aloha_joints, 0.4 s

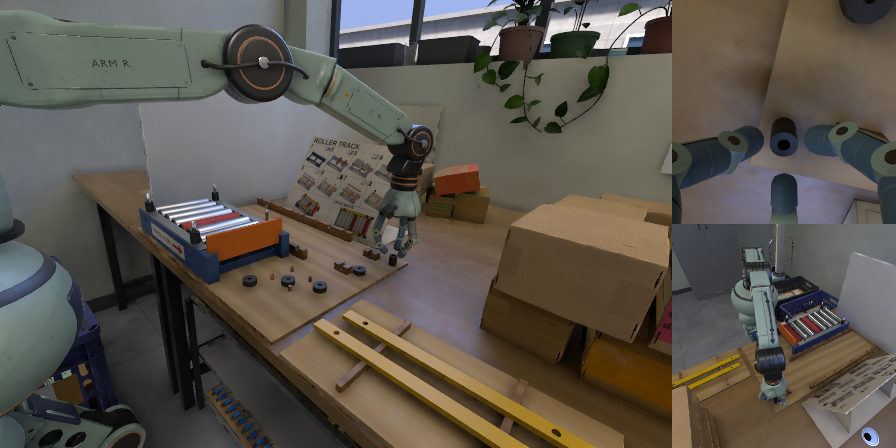R joints 20 68 38 3 66 -95, 632 -237 804, -1 0 -100, 27 96 0, 31, tips 0 -23 146, 20 12 147, -20 12 147. Torso joints 263. Base. Camera 15 -581 1108, 71 62 -34, 67 -74 6
[0.343, 1.184, 0.670, 0.053, 1.154, -1.658, 0.22, 0.000, -0.023, 0.146, 0.020, 0.012, 0.147, -0.020, 0.012, 0.147, 0.263, 0.000, 0.000, 0.000]

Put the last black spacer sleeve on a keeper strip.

[0.341, 1.223, 0.651, 0.053, 1.134, -1.657, 0.14, 0.000, -0.018, 0.146, 0.015, 0.009, 0.147, -0.016, 0.009, 0.147, 0.263, 0.000, 0.000, 0.000]
